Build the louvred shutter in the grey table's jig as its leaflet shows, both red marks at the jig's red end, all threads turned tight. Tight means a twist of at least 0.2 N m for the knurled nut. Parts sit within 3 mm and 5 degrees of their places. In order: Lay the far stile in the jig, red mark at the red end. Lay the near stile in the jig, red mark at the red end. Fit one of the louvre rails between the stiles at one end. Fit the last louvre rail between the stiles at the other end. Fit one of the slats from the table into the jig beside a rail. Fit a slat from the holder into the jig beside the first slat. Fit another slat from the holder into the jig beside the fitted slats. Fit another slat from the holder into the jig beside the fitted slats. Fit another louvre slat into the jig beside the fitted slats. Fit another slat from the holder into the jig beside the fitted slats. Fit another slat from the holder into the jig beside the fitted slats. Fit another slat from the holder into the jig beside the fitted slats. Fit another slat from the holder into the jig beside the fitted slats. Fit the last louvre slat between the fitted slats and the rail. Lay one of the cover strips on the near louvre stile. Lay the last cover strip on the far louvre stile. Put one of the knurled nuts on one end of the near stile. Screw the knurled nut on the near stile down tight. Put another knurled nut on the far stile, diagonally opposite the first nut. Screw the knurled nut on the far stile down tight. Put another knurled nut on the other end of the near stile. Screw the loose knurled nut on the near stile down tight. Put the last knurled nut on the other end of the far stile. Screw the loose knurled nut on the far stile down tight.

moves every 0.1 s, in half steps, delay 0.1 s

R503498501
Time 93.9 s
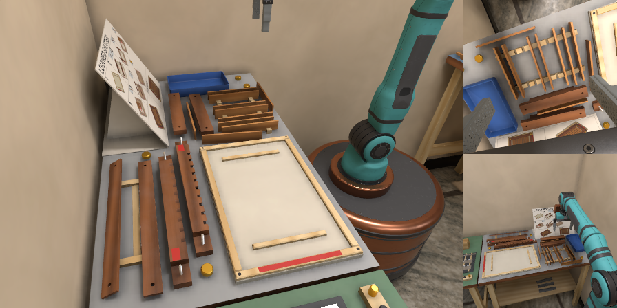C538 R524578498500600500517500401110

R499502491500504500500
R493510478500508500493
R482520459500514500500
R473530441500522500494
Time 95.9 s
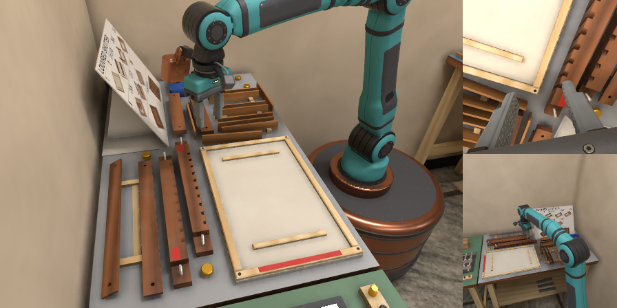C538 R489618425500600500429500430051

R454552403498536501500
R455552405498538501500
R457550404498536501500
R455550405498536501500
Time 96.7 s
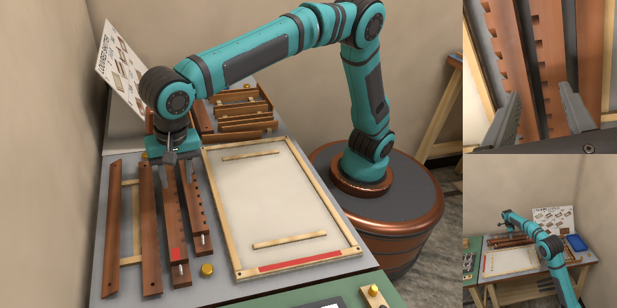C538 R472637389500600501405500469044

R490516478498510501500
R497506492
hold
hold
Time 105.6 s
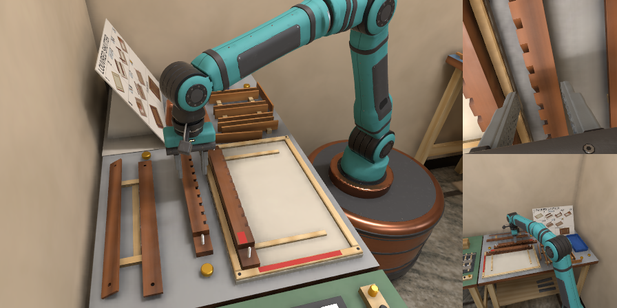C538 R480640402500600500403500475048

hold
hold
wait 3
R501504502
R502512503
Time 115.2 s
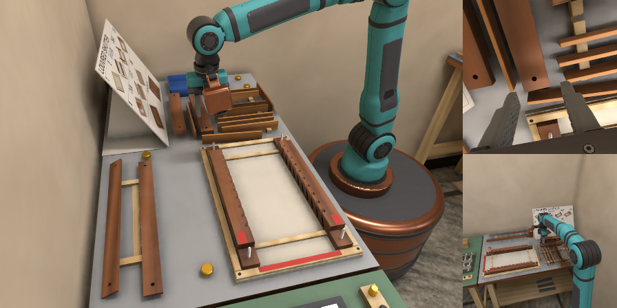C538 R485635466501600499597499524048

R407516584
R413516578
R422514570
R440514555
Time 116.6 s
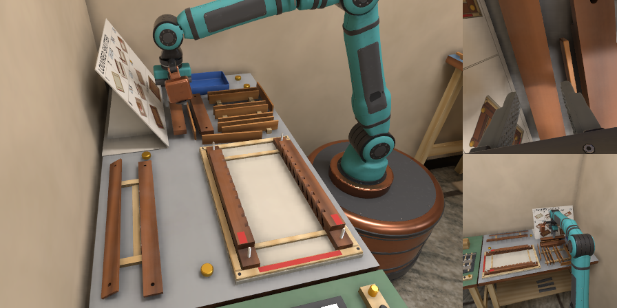C538 R458641490501600500597500523048

hold
R503506501
R503514501
R503522501
R503526501503500501500
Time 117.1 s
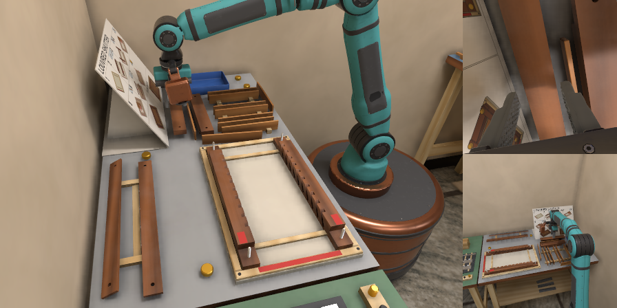C538 R458642490500600500597500523048

R503526501
R503526501
R503522501
R503518501
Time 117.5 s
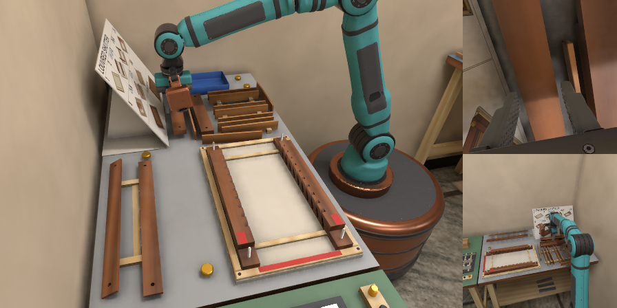C538 R458648490500600501597500523048

R502510499
R500504500
hold
R501498502498500501460
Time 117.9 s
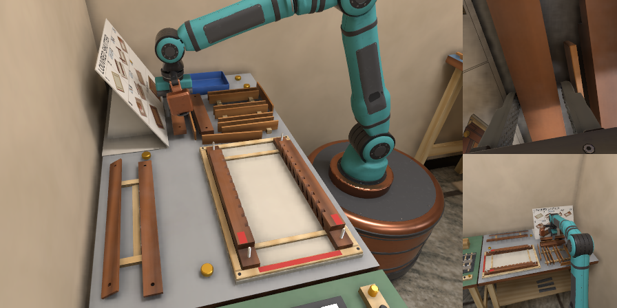C538 R458650490500600501597499523048

R503498501498500501460
R503498501500500500460
R502498499500500500490
R502494499500500500490
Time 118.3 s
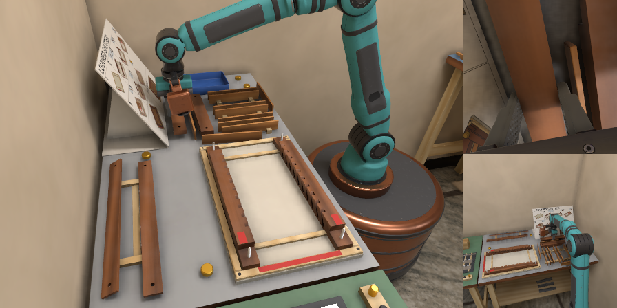C538 R458650490500600500597500523039

R502480499500500500490
R503462498
R509438489
R519424475500502500500
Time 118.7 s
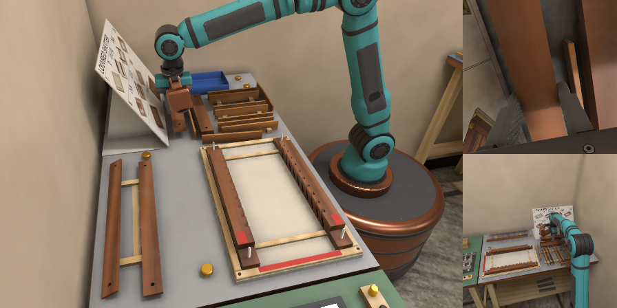C538 R459647489500600500597500523039

R529428457500512500500
R539446440500524500500
R549466422500532500500
R557476406500534500500
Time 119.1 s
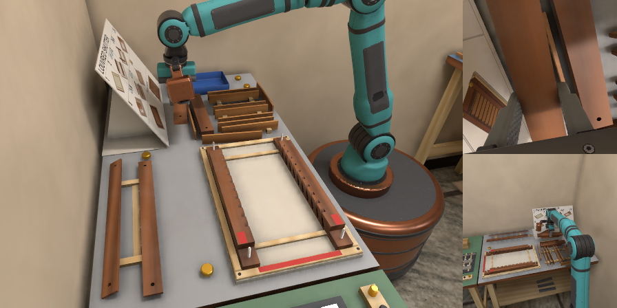C538 R464635481500600501599500513039

R563480397500534500500
R565482396498534501500
R565482396498534501500
R566480398497534499500
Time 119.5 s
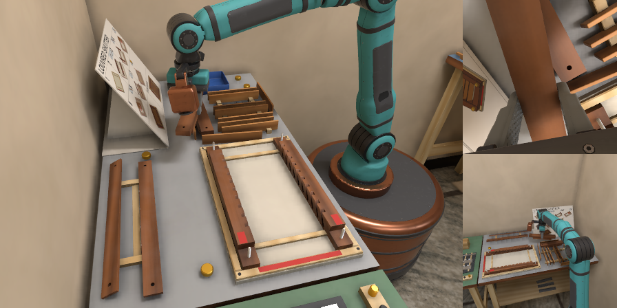C538 R475632461500600501600500490039

R565482396499534498500
R565484396499536498500
R567486395498536501500
R568488397498534501500
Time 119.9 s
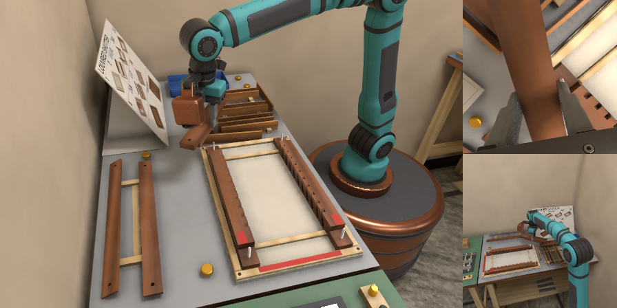C538 R487629442501600501595500468039

R566488398498534501500
R566490398499534498500
R565494396499534498500
R565496396497534499500
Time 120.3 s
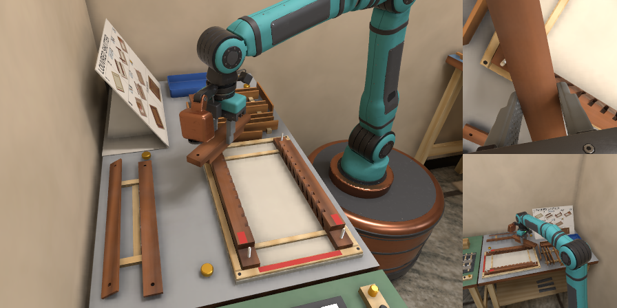C538 R500628422500600501585500447039

R565496396498534501500
R566496398498534501500
R565500396498534501500
R565502396497536499500
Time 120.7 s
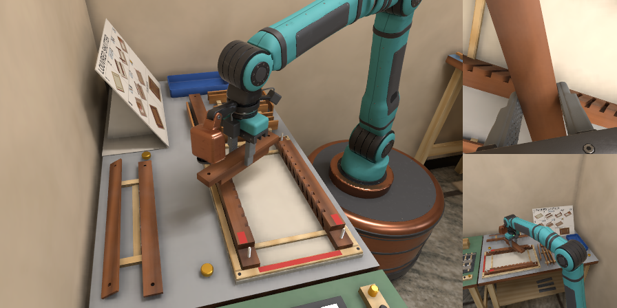C538 R512628402500600500571500429039

R565502396499536498500
R566504398499534498500
R565504396500534500500
R565504396498534501500
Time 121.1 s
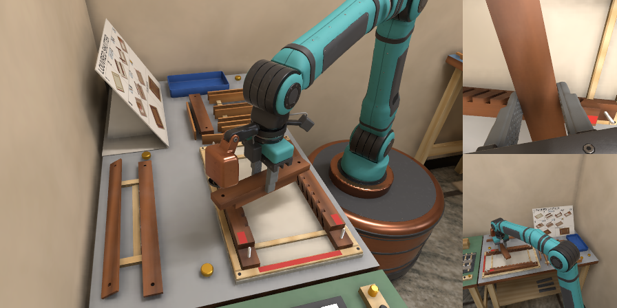C538 R524629382500600500552500415039

R565504396497534499500
R564504402497534499500
R553516418499528498500
R541526439500520500500
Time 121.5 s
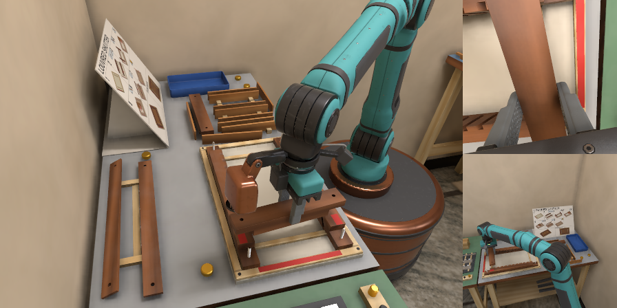C538 R535631362500600500532500405039

R523536466500512500500
R512536485
R503524501
R502508503
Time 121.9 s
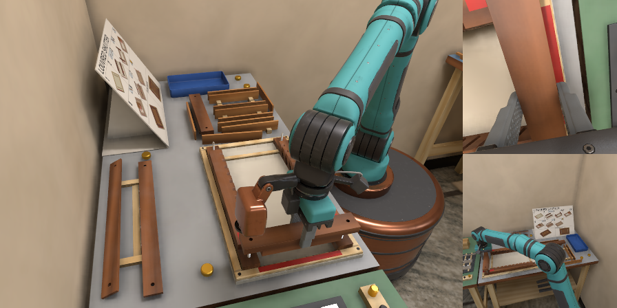C538 R539638356500600500525500403039

hold
hold
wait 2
R501494504
hold
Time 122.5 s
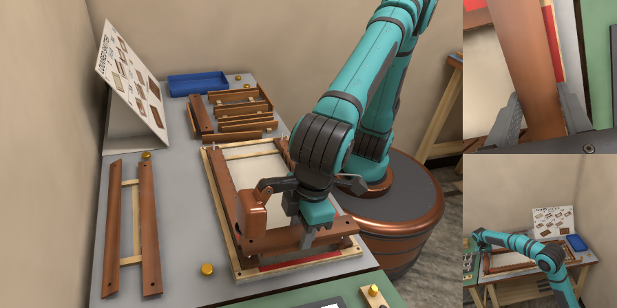C538 R539639356500600500525500403039

hold
hold
R499498503
R498500501
R499504503
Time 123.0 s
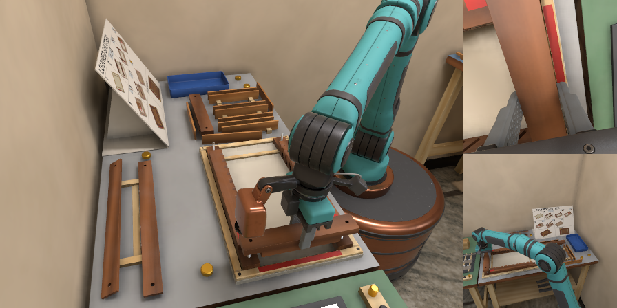C538 R539639356500600500525500403039

R501504502
R502502503
R502500503
R501498504
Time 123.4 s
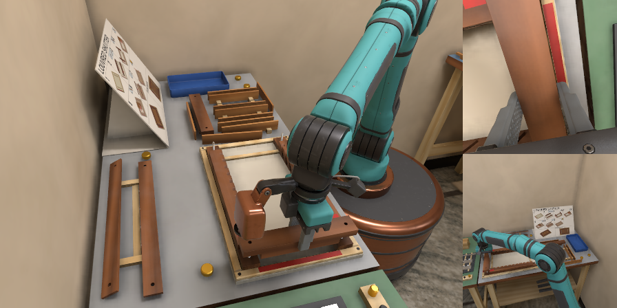C538 R539640356500600500525500403039

R499498503
R500498500
R502498499
R502502499498500501500
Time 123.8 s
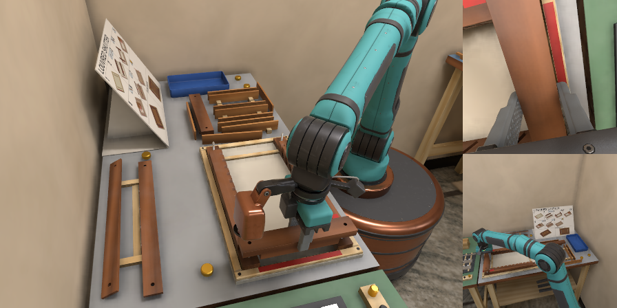C538 R539641356500600500525500403039

R500506500498500504500
R501508502
R501506502
R504502502
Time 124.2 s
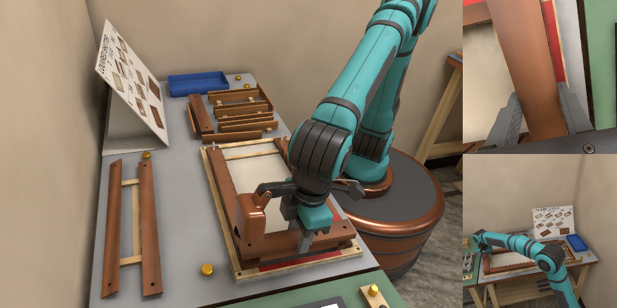C538 R539643356498600499525500403039

R507500503
hold
R504500502
R499504503501500497500
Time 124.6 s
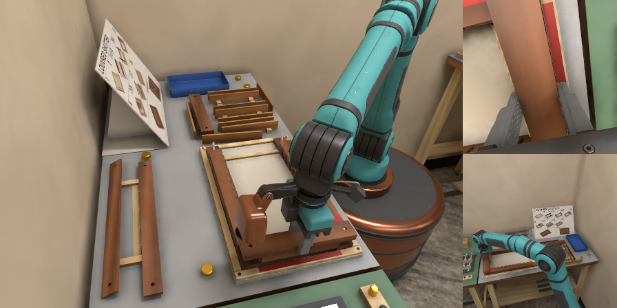C538 R539643356498600499525500403039

R499508503
R499512503501500497500
R499512503
R499510503
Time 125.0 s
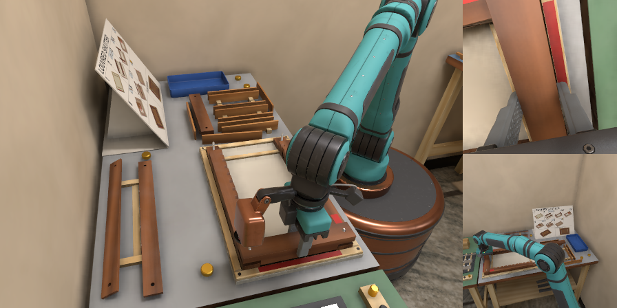C538 R539646356500600500525500403039

R499506503
R502502503
hold
hold
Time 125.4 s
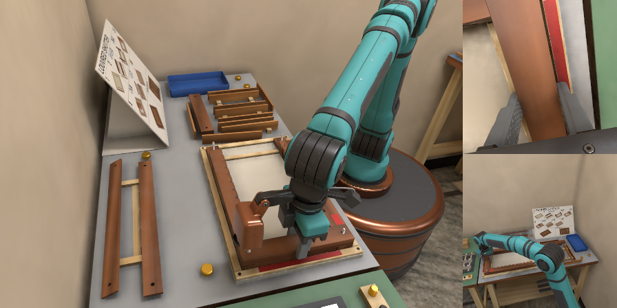C538 R539647356500600500525500403039

hold
hold
R501498502500500500510
R501498502500500500509
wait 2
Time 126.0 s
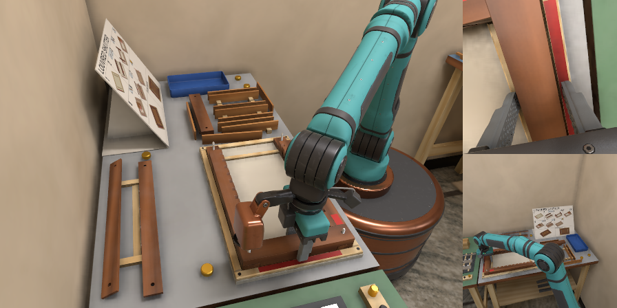C538 R539648356500600500525500403049

R501494502
R501480502
R499460503
R496432512
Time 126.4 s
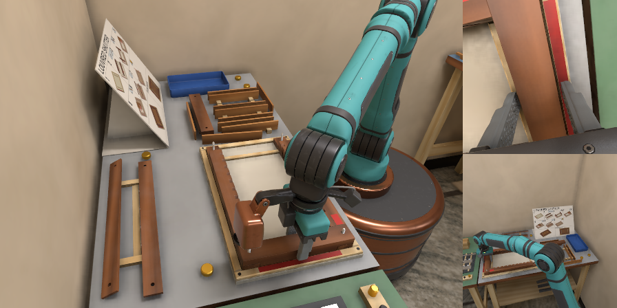C538 R539646356500600500525500403048

R489416527500496500500
R482428548500486500500
R473452567500474500500
R461480589500466500500
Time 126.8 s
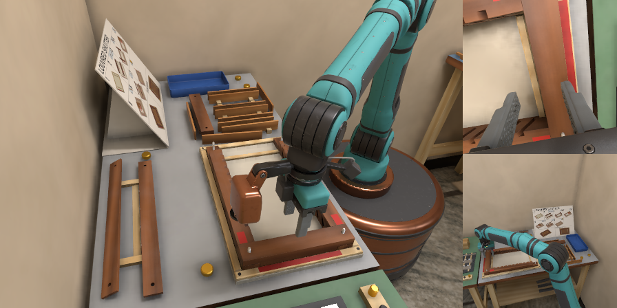C538 R536633362500600500530500405048

R452494607500462500496
R449504618500460500500
R448504619500460500500
R448506619500460500500
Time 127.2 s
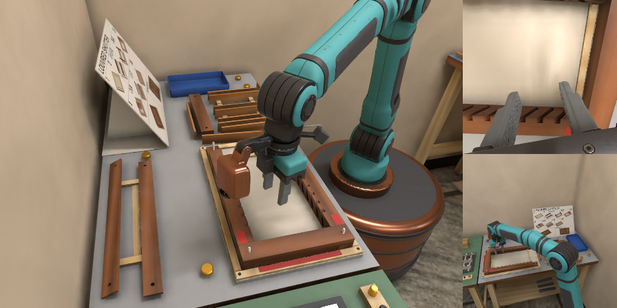C538 R527632382501600500553499415044

R448504619501460502500
R448506619501460502500
R449504618501460502500
R448506619500460500500
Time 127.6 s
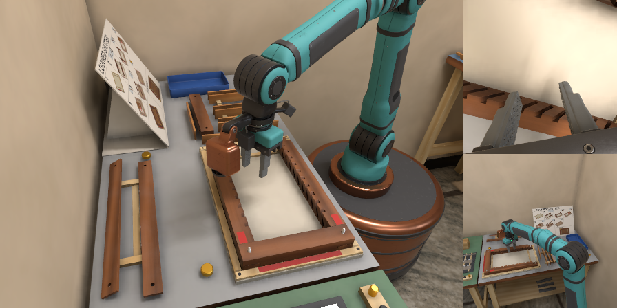C538 R517634404501600500573499432044

R448506619500460500500
R448504619501460502500
R448504619501460502500
R448504619501460502500
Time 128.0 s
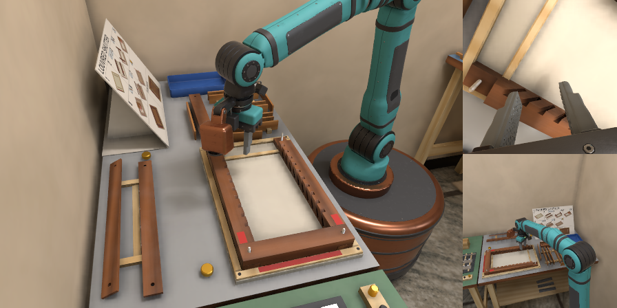C538 R507636426501600500589499453044

R448506619500460500500
R448506619500460500500
R447504618501460502500
R447504618501460502500
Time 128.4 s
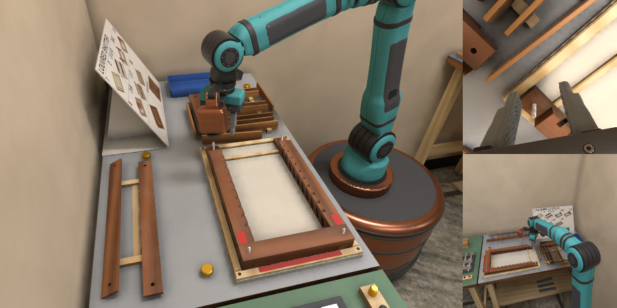C538 R497637448501600499598499478044

R447506618501460502500
R448506619503460501500
R447506618503460501500
R451504610501464502500
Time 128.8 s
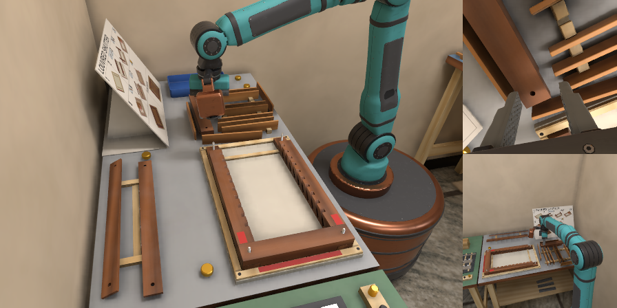C538 R487639470501600500600499505044

R456504599500468500500
R468506574501476502500
R477508549503484501500
R490506524503492501500
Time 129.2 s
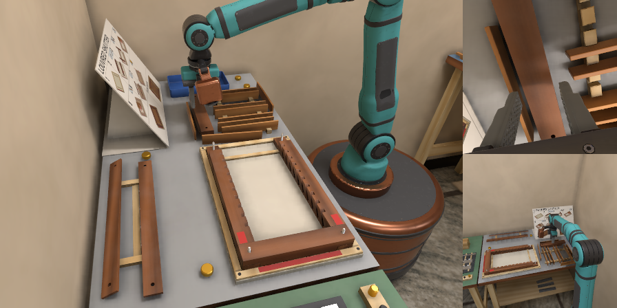C538 R479640487500600499597500524044

hold
hold
R502496499500500500500
hold
R500500500
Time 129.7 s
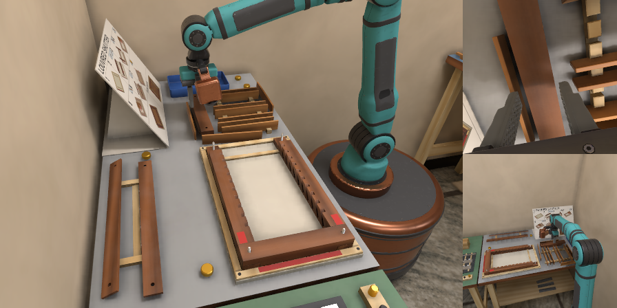C538 R478641489501600500596499526044

R501506502
R503514501
R503520501
R502526499
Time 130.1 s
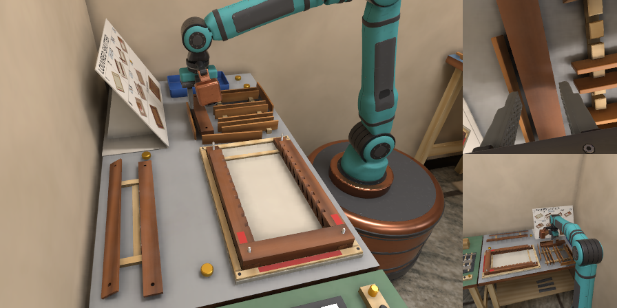C538 R478643489501600500596499526044

R500526500
R500526500
R503524501
R503530501500500500500
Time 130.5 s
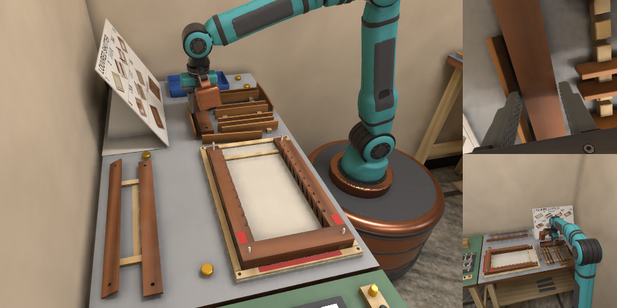C538 R478646489500600500596500526044

hold
R503530501501500494460
R503528501500500493460
R503528501502500492460
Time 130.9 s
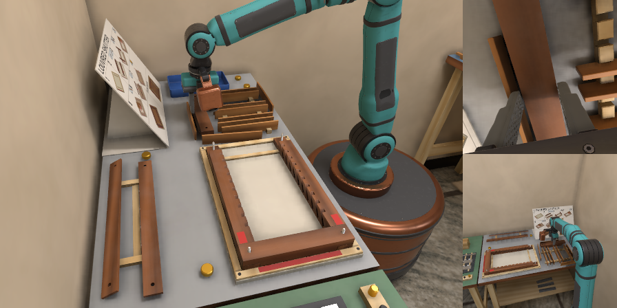C538 R478646489497600500596503526039

hold
R503526501
R504504499
R505480497501498497500
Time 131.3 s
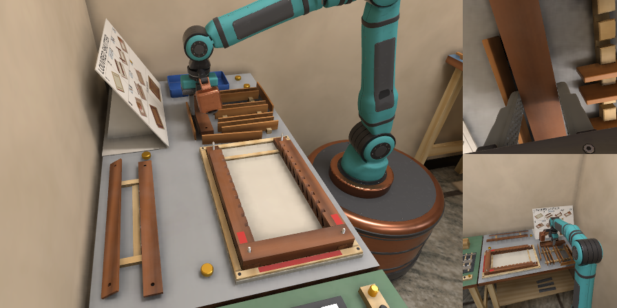C538 R478648489499600500596501526039

R514456488499490498500
R525432476498478501500
R540424459500460500500
R550424445500444500500
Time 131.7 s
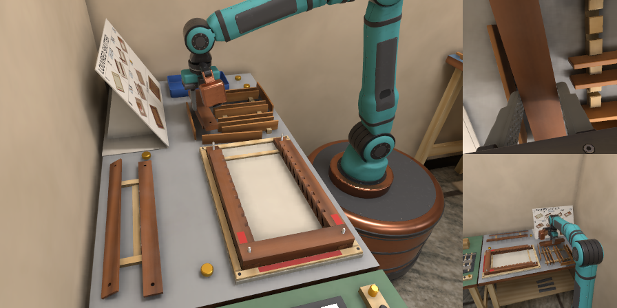C538 R481640486500600500594500535039

R556428436500434500500
R560432431500432500500
R560442431500432500500
R561454430499432498500
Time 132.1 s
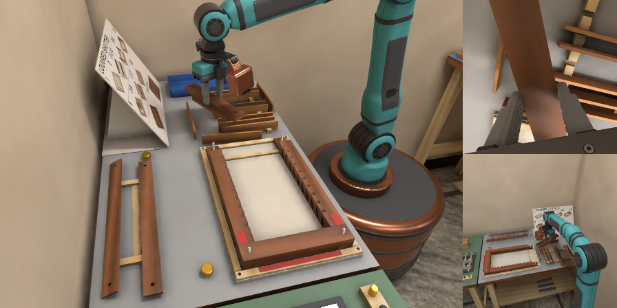C538 R491628474500600500571500571039

R560472431499432498500
R561488430499432498500
R561506430500432500500
R561518433500432500500
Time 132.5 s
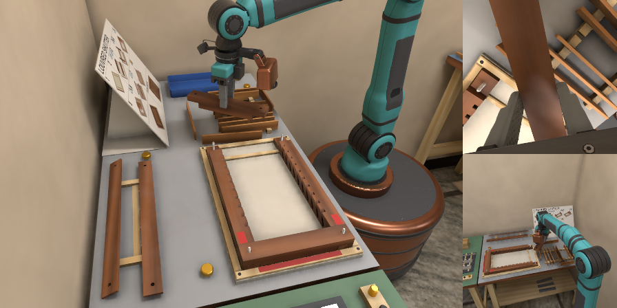C538 R502623461500600500533500594039

R561526433500432500500
R559532437499434498500
R550538445499444498500
R538544460499458498500
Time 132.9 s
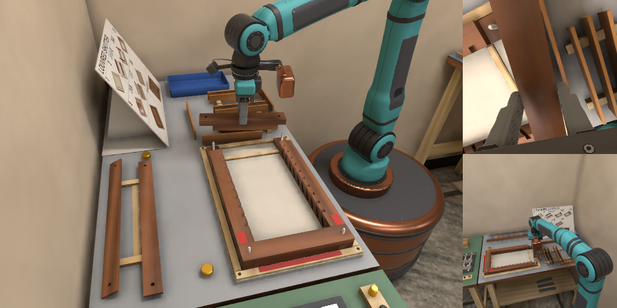C538 R513629448500600500489500599039

R522544476500476500500
R511542491
R503526498
hold
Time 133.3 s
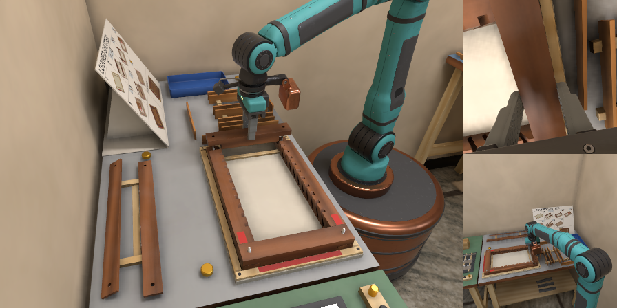C538 R517638444500600501475499597039

R501498502
hold
hold
R501490502
R501484502498500501500
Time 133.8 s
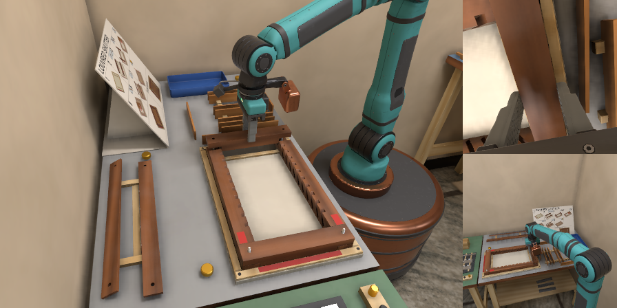C538 R517639444500600500475500597039

R501488502
R501498502
hold
R500502500
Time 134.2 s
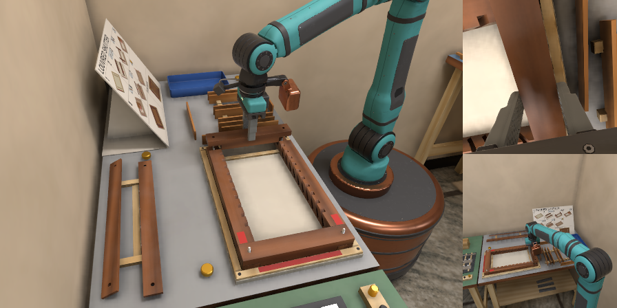C538 R517638444500600500475500597039

hold
R504498502
R502498503
R501498504
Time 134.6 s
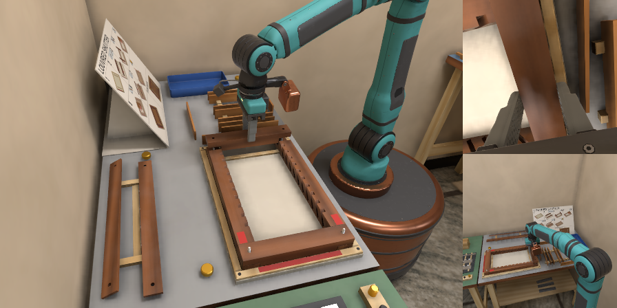C538 R517638443500600500475500597039

R501502504501500497500
R502506503502500496500
R502508503502500496500
R502506503
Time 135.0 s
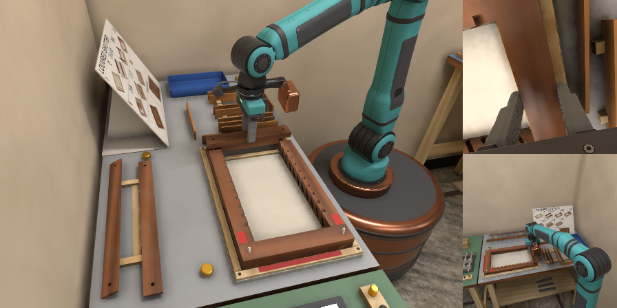C538 R517640444501600501475500597039

R499504503
R497502502
hold
R499500503499500503500
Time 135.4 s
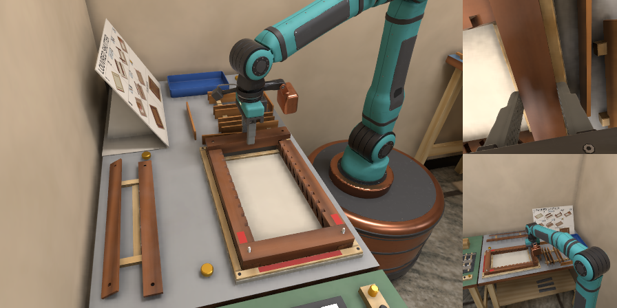C538 R516641444502600501475500597039

R501504502499500506500
R503510501499500506500
R503512501
R503514501
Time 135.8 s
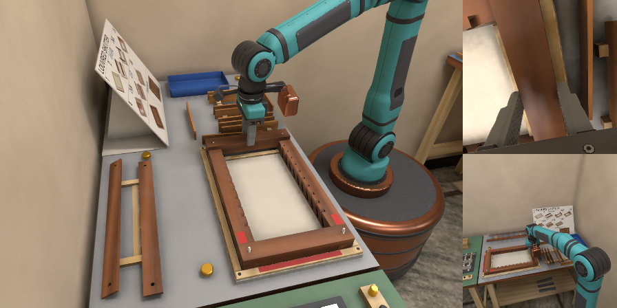C538 R516643444500600500475500597039

R503510501
R504508502
hold
hold
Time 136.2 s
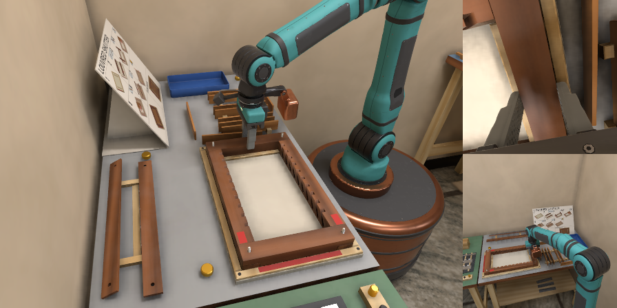C538 R517645443500600500475500597039

R501498502
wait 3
R501500502500500500510
R501500502500500500509
R501496502
